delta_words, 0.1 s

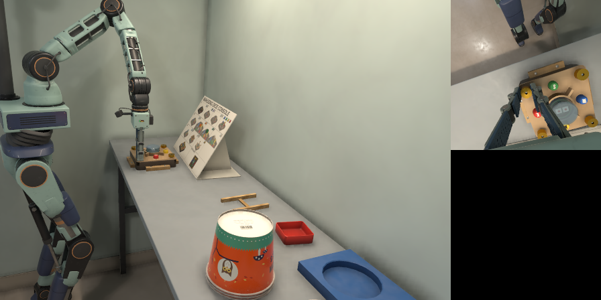R -318 481 1349, -1 100 -1, -35 1 94, 25. Base. Camera 543, 2 31 95, 100 -7 0

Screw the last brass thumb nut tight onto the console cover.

R right 0 open 11 B500500500
